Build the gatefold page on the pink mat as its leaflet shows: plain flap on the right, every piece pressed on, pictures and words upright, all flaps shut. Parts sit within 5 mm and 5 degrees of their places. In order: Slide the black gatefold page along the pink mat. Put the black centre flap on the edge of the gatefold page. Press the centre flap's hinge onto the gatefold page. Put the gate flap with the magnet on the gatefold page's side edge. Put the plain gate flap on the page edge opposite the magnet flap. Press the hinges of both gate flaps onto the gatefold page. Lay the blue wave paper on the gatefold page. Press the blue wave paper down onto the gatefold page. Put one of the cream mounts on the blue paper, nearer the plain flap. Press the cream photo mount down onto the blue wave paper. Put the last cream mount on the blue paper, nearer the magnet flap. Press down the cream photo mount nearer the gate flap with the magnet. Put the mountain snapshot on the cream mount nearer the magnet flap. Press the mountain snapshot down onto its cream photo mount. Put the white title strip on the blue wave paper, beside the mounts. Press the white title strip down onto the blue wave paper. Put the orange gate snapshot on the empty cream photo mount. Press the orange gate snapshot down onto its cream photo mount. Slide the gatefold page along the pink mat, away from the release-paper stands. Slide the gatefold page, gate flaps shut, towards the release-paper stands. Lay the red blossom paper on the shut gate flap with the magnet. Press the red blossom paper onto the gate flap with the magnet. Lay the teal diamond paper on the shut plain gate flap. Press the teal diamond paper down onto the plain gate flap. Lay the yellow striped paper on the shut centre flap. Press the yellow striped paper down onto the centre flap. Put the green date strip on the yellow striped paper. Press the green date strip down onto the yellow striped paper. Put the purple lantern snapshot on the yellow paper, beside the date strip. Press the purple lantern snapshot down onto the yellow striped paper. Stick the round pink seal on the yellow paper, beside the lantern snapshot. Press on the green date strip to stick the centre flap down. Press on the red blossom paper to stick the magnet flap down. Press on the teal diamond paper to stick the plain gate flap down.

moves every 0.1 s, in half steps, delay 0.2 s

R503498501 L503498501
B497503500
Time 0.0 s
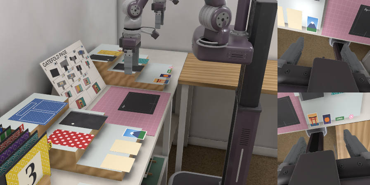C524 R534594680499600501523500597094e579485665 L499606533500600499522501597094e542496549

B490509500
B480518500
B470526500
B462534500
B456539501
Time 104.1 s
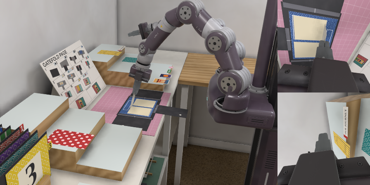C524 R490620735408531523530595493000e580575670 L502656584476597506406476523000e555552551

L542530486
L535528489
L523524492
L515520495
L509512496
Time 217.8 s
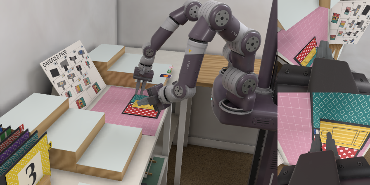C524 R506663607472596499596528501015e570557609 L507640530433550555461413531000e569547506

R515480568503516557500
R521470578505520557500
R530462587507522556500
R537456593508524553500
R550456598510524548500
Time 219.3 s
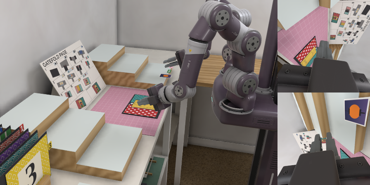C524 R548646676410537523535593490015e607558649 L508640530433550555461413531000e568547506

R579492594503500507500
R564496575502500505500
R545498552502500504500
R523498527
hold
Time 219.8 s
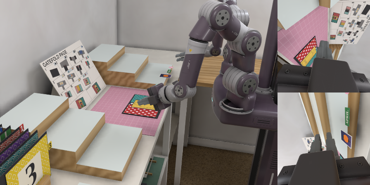C524 R565644696408531523530595492015e621562661 L508640531432550554461413531000e569547506

hold
hold
R502500499
hold
hold
R499500498
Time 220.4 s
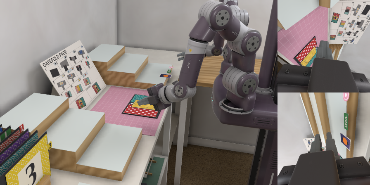C524 R566644698408531523530595492015e622562661 L508640531432550554461413531000e569547506

hold
hold
hold
R499516498502500504513
R497540499501500508500
R494572501504500514500
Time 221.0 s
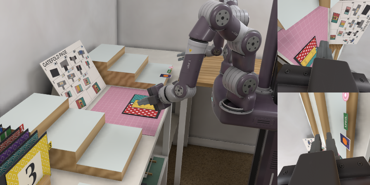C524 R566646697408530523529595493029e622563662 L508640530432550554461413531000e569547506

R490594502505500517500
R479590503505500517500
R469568505504500514500
R465538505
R466516506
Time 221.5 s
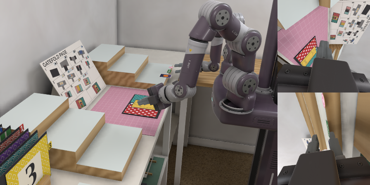C524 R561666699404516523516599496028e619589675 L508640531432550554461413531000e569547506

R476502504
R486498502500502500500
hold
hold
hold
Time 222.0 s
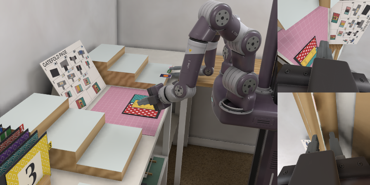C524 R556668700404516524515599496028e614592675 L508640531432550554461413531000e569547506

R499498498
R499498498500500500479
hold
hold
hold
hold
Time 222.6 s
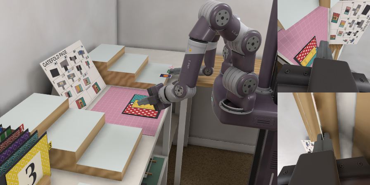C524 R555668700404516524515599496005e614592675 L508640531432550554461413531000e569547506

R502494499
R502488499
R501484497
R501480497
R501474497
R501468497
R503468497
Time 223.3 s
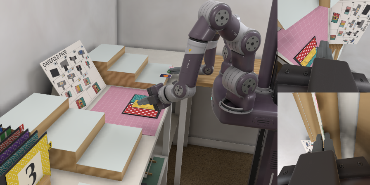C524 R555667700404517524517598495009e614589674 L507640531432550554461413531000e569547506

R504484494
hold
hold
hold
hold
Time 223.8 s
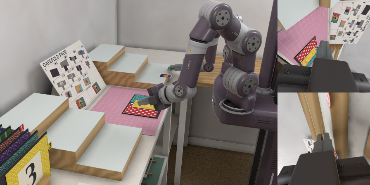C524 R556662700404516524515599496005e614586673 L508640530432550554461413531000e568547506

hold
hold
R501496497
hold
hold
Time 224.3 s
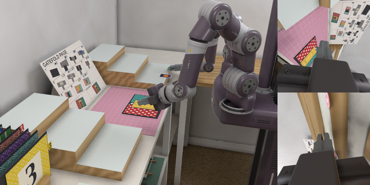C524 R556662700404516524515599496005e614586673 L508640531432550554461413531000e569547506

hold
R499498498500500500495
hold
hold
R502498499
R502494499
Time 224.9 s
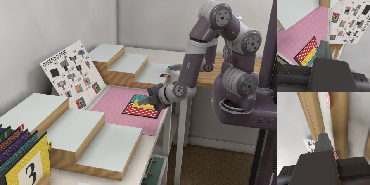C524 R555662700404516524515599496000e614586673 L508640531432550554461413531000e569547506

R502486499
R503474497
R508462492
R507458477499500498500
R501464454500500496500
R481474427499500492500
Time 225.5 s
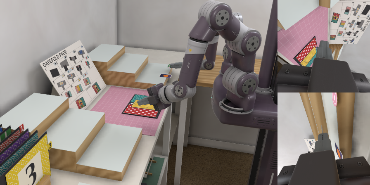C524 R556656699404516524516599496000e615579670 L508640531432550554461413531000e569547506

R453488407496500486500
R431498399495500483500
R424502392496500480500
R425500393496500480500
R425500393494502481500
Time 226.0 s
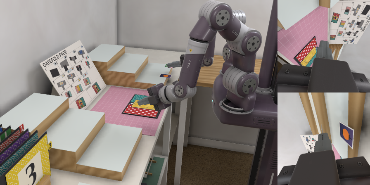C524 R546653678407527525526596493000e600567656 L508640530432550554461413531000e569547506

R427500394494502481500
R426500393496500480500
R433502392495496478500
R441506386493492475500
R462514379493484468500
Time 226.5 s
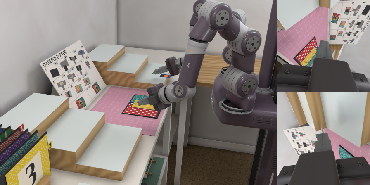C524 R525653650414545524543589488000e583558629 L507640530432550554461413531000e569547506

R486520369491472460500
R505522369492466453500
R520520371494464448500
R533514381496464447500
R541506390500466445500
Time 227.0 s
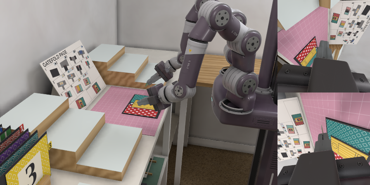C524 R519658617432573506572569495000e583550611 L507640530432550554461413531000e569547506

R543500404501472447500
R539494424502482455500
R529492446504498465500
R510498478503520481500
R495504504499538494500
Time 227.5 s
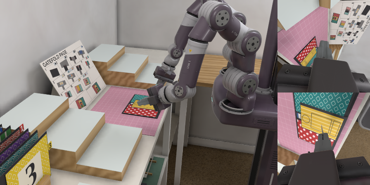C524 R529659592469595496594531514000e584546601 L507640530432550554461413531000e569547506

R488508516500546500500
R487508519501544502500
R489504514501534502500
R493500510501522502500
hold
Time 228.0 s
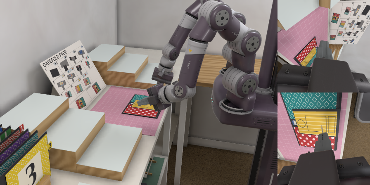C524 R527661593474596505595526481000e582549600 L507640530432550554461413531000e569547506

R502498504501502502500
hold
hold
hold
hold
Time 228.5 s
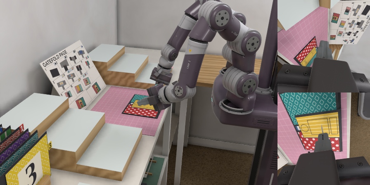C524 R526661594474596507593527475000e582550599 L507640530432550554461413531000e569547506

hold
R503500503
hold
R503498503
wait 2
R506514499500500504500
R510530498501500508500
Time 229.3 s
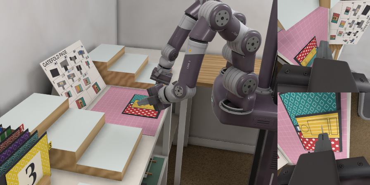C524 R526661594474596507593527475000e582550600 L507640530432550554461413531000e569547506

R515542495502502510500
R515542495502502510500
R513534499
R507520501
hold
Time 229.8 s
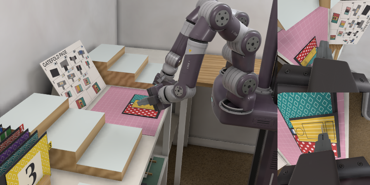C524 R529670593468594509591534475000e584558598 L507640530432550554461413531000e569547506

hold
R502498499
hold
R503500501500500500512
hold
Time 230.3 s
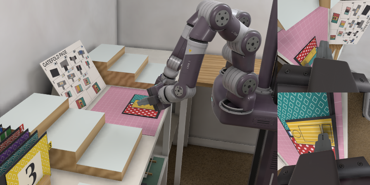C524 R529672593467594509591534475000e584559598 L507640530432550554461413531000e569547506

hold
hold
R503500501499500498500
R508504499496498486500e471492500 Le502500499
R513510499492500471500
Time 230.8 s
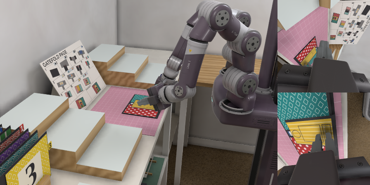C524 R529672593468594509591534475012e583559598 L507640530432550554461413531000e569547506

R511510500491500465500
R508510499491500465500
R507506497489500465500
R507506497489500470500
R505508498491498480500
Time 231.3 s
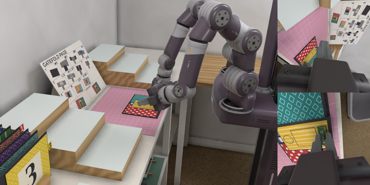C524 R531674593493600503596507474012e569558599 L507641530432550554461413531000e569547506

R502508499
R502506499
hold
hold
R503494501500502500500
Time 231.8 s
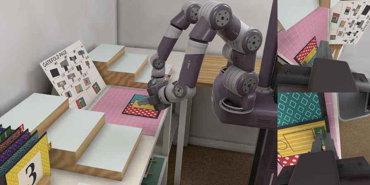C524 R531676593505600498596494474012e566560600 L508640530432550554461413531000e569547506

R503486501500504500500
R506486499
R513494499
R511504500
R507510501
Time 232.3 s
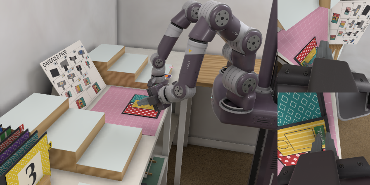C524 R532674592505600498596494473012e567559600 L507640530432550554461413531000e569547506

R503514501
R501512502
R503508501
hold
hold
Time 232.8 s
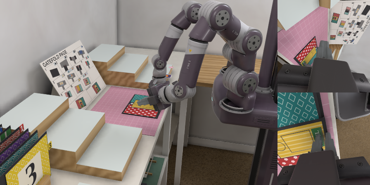C524 R533676592505600498596495473012e567560600 L508640530432550554461413531000e569547506

R503504501500500500500
R503488501502500510500
R503468503506498519500
R502462504504490518500
R502468505501478513500
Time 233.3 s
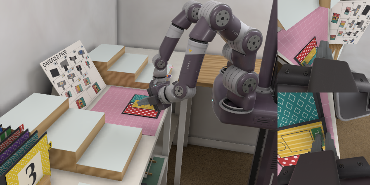C524 R533675592500600500596500473012e570557599 L507641530433550554461413531000e569547506

R502468510501462508500
R500464515501450513500
R491468524500456520500
R480476535500472529500
R466486548499494542500
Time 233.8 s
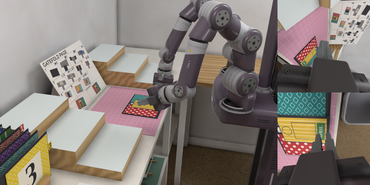C524 R533665595487599499599513502012e578549603 L507641530433550555461413531000e569547506

R456492563498512551500
R453486577498520555500
R455476592502524558500
R466468600504528559500
R477460606505530557500
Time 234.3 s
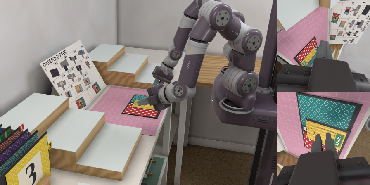C524 R522661610449586499586551501012e581549611 L507640530433550555461413531000e569547506

R490454611507530556500
R509452614509528551500
R539460608509522540500
R569470596507514530500
R591480587504506520500
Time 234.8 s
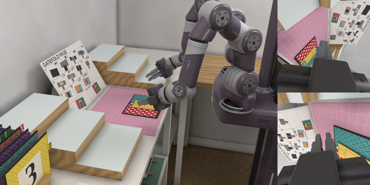C524 R519651638417553519551585488012e584554624 L507640530433550555461413531000e569547506

R604486581504502514500
R606488578503500512500
R606488578501498513500
R604488577501498513500
R601490576501500513500
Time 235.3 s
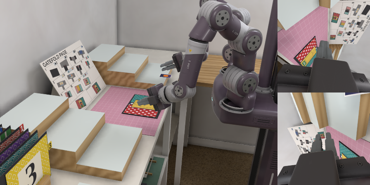C524 R544646660411539524538592491012e601556645 L508640530433550555461413531000e569547506

R580492559502500510500
R555494541501500506500
R527496521
R510500507
R502500499500500500500
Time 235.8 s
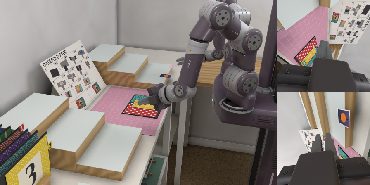C524 R564644675408531523530595492012e619558656 L508640531432550554461413531000e569547506

hold
R500502500500500500520e501504493 Le511502504
R498518501
R494538501501500502500
R488568503502500504500
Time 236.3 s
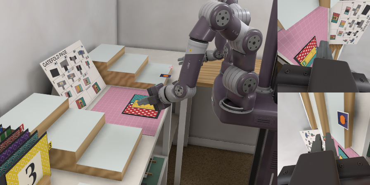C524 R564645676408531523530595492032e619560656 L508640530432550554461413531000e570547507

R482590504502500504500
R473584508
R466566508501500502500
R466536506
R467514506
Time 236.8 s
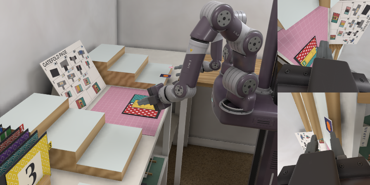C524 R559663678407528523527596494032e612580668 L508640531432550554461413531000e570547507

R476500504
R486498502
R496498500
hold
hold
